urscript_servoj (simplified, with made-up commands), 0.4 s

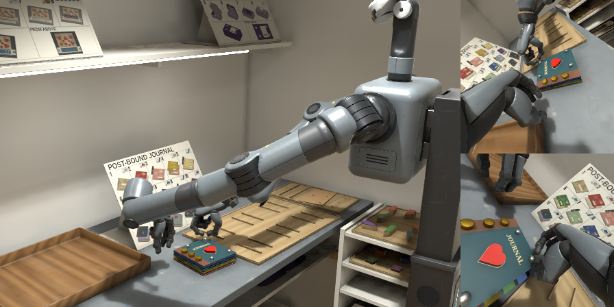R joints 69 16 -107 71 26 -40 95, 591 107 51, 4 2 -100, 94 34 4, 0, tips 17 34 108, 25 55 109, 6 44 75, -13 40 67. L joints 44 47 -54 36 -62 69 77, 605 310 88, -1 0 -100, -18 98 0, 29, tips 17 -24 124, 26 -70 125, 6 -70 124, -13 -40 67. Torso joints 778. Base. Camera -353 1505 806, 50 -82 -27, -85 -53 3
right: servoj([1.2114, 0.2742, -1.8709, 1.2328, 0.4466, -0.7059, 1.6602])
right: rq_move(255)
right: set_thumb([0.017, 0.034, 0.108])
right: set_index([0.025, 0.055, 0.109])
right: set_middle([0.006, 0.044, 0.075])
right: set_ring([-0.013, 0.040, 0.067])
left: servoj([0.7706, 0.8186, -0.9373, 0.6248, -1.0878, 1.2079, 1.3451])
left: rq_move(177)
left: set_thumb([0.017, -0.024, 0.124])
left: set_index([0.026, -0.070, 0.125])
left: set_middle([0.006, -0.070, 0.124])
left: set_ring([-0.013, -0.040, 0.067])
set_torso([0.778])
set_base([0.000, 0.000, 0.0000])

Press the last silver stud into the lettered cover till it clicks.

right: servoj([1.2218, 0.2689, -1.8904, 1.2320, 0.4481, -0.7008, 1.6814])
right: rq_move(254)
right: set_thumb([0.017, 0.040, 0.108])
right: set_index([0.024, 0.050, 0.109])
right: set_middle([0.006, 0.044, 0.074])
right: set_ring([-0.013, 0.040, 0.066])
left: set_middle([0.006, -0.070, 0.125])
left: set_ring([-0.013, -0.040, 0.066])
set_base([0.000, 0.000, -0.0002])
